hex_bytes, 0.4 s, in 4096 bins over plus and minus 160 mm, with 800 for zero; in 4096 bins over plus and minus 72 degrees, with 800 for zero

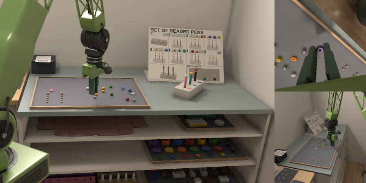R -146 527 1331, 0 100 1, -41 0 -91, 16. Base. Camera 579, 3 35 94, 100 -8 0

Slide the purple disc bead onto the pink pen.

AC14DF5F88037FF7F2DDC800800800
